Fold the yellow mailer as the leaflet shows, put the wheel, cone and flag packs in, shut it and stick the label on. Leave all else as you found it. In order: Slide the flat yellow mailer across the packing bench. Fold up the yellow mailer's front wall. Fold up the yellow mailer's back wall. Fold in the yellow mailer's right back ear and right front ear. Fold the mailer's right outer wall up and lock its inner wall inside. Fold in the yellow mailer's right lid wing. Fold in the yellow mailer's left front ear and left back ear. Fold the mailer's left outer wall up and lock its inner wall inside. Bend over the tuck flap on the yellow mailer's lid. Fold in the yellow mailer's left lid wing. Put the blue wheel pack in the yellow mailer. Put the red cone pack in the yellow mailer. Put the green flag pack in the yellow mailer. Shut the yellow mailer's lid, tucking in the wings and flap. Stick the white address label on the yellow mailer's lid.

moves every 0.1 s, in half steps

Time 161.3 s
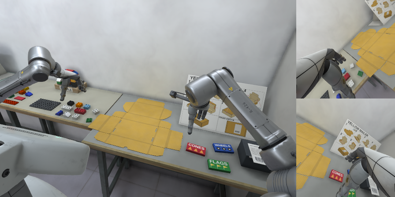C531 R553609395500600500551500586104t509490633i525612635m507613635r489613631e590587307 L412607441500600500449500414103t509510633i525388635m507387635r489387631e332604387

R501498497 L501498497
R501492497t501503501i500497501m500496500r500496500 L500492496t501496501i500504501m500504500r500504500
R501482497t501507501i500493501m500493500r500493500 L500482496t501493501i500507501m500507500r500507500
R500482496t502510500i500490500m500490500r500490500 L499482496t502490500i500510500m500510500r500510500
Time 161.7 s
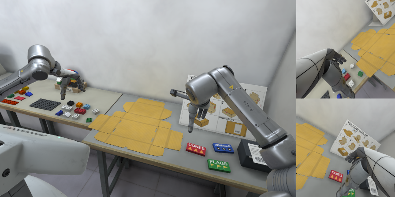C531 R553607395500600500551500586095t510495634i525606636m506607635r489608631e590586307 L412605440500600500449500414095t510504634i525394636m506393635r489392631e332603387

Rt502510500i500490499m500489500r500490500 L499488496t502490500i500510500m500511500r500510500
Rt501509499i500491499m500489500r500489500 Lt502491500i500510500m500511500r500511500
Rt501509500i500491500m500489500r500489500 Lt502491500i500510500m500511500r500511500
Rt502510500i500490500m500490500r500489500 Lt502490500i500510500m500511500r500511500
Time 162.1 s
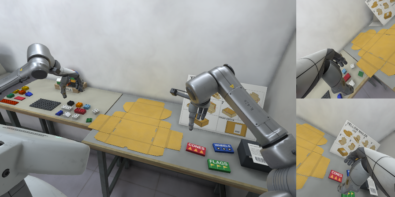C531 R553607395500600500551500586070t512507634i525594635m506593635r489593631e590585307 L412604440500600500449500414069t512492634i525407636m506407635r489406631e332602387

Rt502510500i500490500m500489500r500490500 L501498497t502490500i500510500m500511500r500511500
Rt502511500i500490500m500489500r500490500 Lt502490500i500510500m500511500r500511500
R500496496t502510500i500490500m500495500r500495500 Lt501491500i500504500m500505500r500505500
Rt500503500i500495500m500495500r500495500 Lt500497500i500505500m500505500r500505500
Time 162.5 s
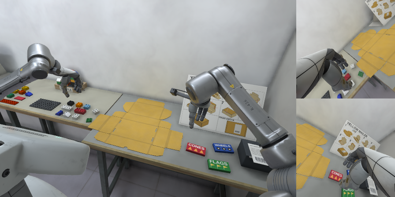C531 R553606395500600500551500586048t513519634i525583635m506582635r489583631e590585307 L412604440500600500449500414048t513481634i525417636m506418635r489417631e332602387

Rt500502500i500496500m500496500r500496500 Lt500498500m500502500
Rt500502500 Lt500498500i500504500r500502500
Rt500508499i500495499m500498499 Lt501487498i500508498m500504499
Rt500501500i500499500m500499500 Lt500498500i500500499m500501500
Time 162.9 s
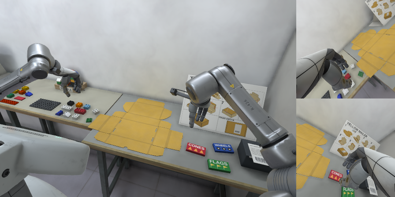C531 R553606395500600500551500586039t514523634i525578635m506578635r489580631e590585307 L412604440500600500449500414039t514477634i525422635m506421635r489420631e332602387

R501492497t500501500i500499500 L499492496i500498500
R500484496t500498501i500502501m500501501e501488502 L499482496e501486502
R500472496e501476502 L501472497m500499500e501472502
R500462496i500501500e500464500 L501462497t500501500e501462502
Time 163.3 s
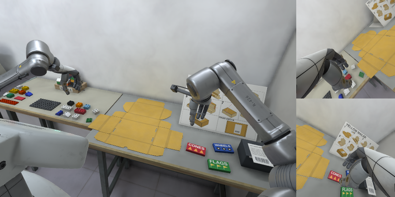C531 R553602394500600500551500586040t514523634i525579636m506579636r489579631e590582307 L412600441500600500449500414040t514477634i525420635m506421635r489420631e332599387

R501456497e499460503 L500454496e503458501
R501446497e497452503 L500444496e503448503
R501442497e497452503 L501442497e503446503
R501452497e499458503 L501452497e503456501
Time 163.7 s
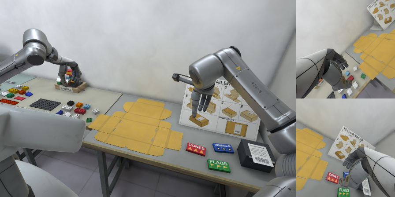C531 R553591394500600500551500586040t514523634i525579635m506579636r489579631e589573307 L412589441500600500449500414041t514478634i525420635m506421635r489420631e332589387

R501458497e499462503 L500458496e501460502
R501462497e501462502 L500462496e501462502
R501454497e501458502 L499454496e501456502
R500452496e499456503 L500450496e503454501
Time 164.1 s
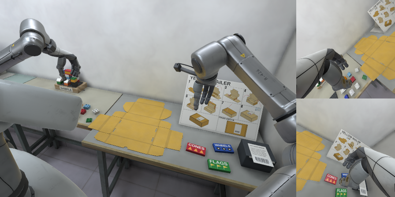C531 R553583395500600500551500586040t514523634i525579635m506579636r489579631e589564307 L412581441500600500449500414041t514478634i525420635m506421635r489420631e332580387

R500456496e499460503 L501456497e503458501
R501462497e499464503 L501460497e501462504
R501458497e499460503 L499458498e501460502
R499458498e499460503 L500456496e501458502
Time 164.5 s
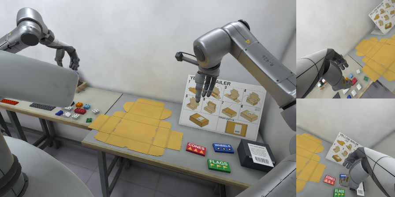C531 R553574395500600500551500586040t514523634i525579635m506579636r489579631e589555307 L412572441500600500449500414041t514478634i525420635m506421635r489420631e332572387

R500458496e499462503 L500458496e501460502
R500460496e501464502 L500460496e501462502
R501456497e499460503 L500456496e501458502
R501456497e499460503 L500456496e503458501
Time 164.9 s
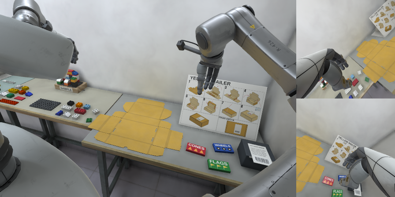C531 R553566395500600500551500586040t514523634i525579635m506579636r489579631e589547307 L412564440500600500449500414041t514478634i525420635m506421635r489420631e332563387

R501460497e499464503 L499458496e503462503
R500462496e501466502 L499460498e503464503
R501460497e499462503 L501458497e501460502
R500460496e501462502 L500460496e501460502
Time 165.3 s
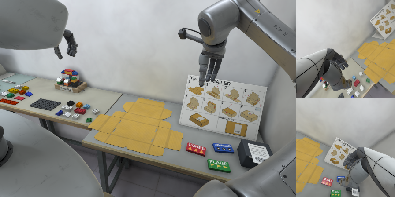C531 R553558395500600500551500586040t514523634i525579635m506579636r489579631e589539307 L412556441500600500449500414041t514478634i525420635m506421635r489420631e332555387

R500456496e499460503 L500456496e501458502
R500456496e499460503 L500456496e503456503
R501462497e499464503 L500462496e501462502
R501472497e501470502 L500470496e501470502
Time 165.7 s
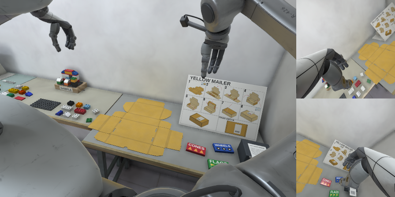C531 R553550395500600500551500586040t514523634i525579635m506579636r489579631e589530307 L412548440500600500449500414041t514478634i525420635m506421635r489420631e332547387

R501482497e501480502 L501480497e501480502
hold
hold
hold
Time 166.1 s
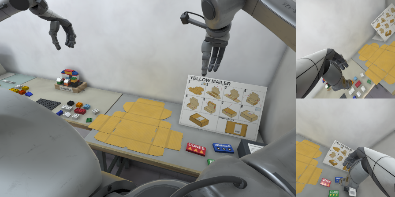C531 R553549395500600500551500586040t514523634i525579635m506579636r489579631e590528307 L412547441500600500449500414041t514478634i525420635m506421635r489420631e332544387

hold
hold
B499500502
B497500513
B493501531
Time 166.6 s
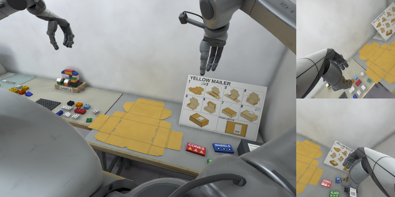C531 R551549397500600500549500587040t514523634i525579635m506579636r489579631e589528308 L409546439500600500451500413041t514478634i525420635m506421635r489420631e330544385

B489501548
B486501559
B486501562
B487501558
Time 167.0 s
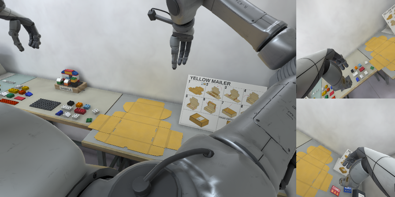C531 R528548406500600500536500593040t514523634i525579635m506579636r489579631e579527326 L382546428500600500464500407041t514478634i525420635m506421635r489420631e312544362

B489501547
B493501530
hold
hold
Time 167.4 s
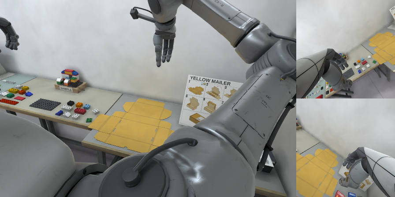C531 R514549411500600500527500596040t514523634i525579635m506579636r489579631e572528336 L366546419500600500473500404041t514478634i525420635m506421635r489420631e302544346

L504498499
hold
hold
R498496494
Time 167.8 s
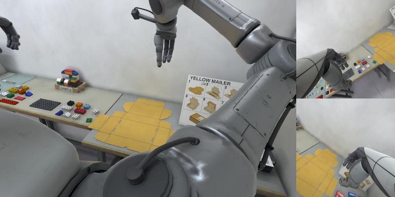C531 R514549412500600500527500596040t514523634i525579635m506579636r489579631e572528336 L366546419500600500473500404041t514478634i525420635m506421635r489420631e302544347

R499500498501500502500
R493506503500500506500
R480512508503498512500
R463518515504496520500
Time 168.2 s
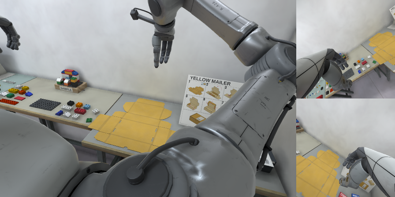C531 R511550413494600501526501597040t514523634i525579635m506579636r489579631e572529337 L366546419500600500473500404041t514478634i525420635m506421635r489420631e302544347

R447522519505496528500e488550524
R433524522506496536500e487568527
R423528524506496547500e483582528
R413526526505498556500e481590527
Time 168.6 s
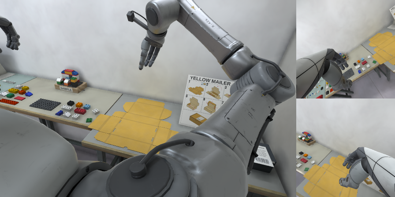C531 R495556419467594503523505597040t514523634i525579635m506579636r489579631e569541342 L366546419500600500473500404041t514478634i525420635m506421635r489420631e302544347

R409522525502500566500e476606522
R409514525502504577500e471618518
R417504524500508586500e467632509
R431494527495512597500e458644502
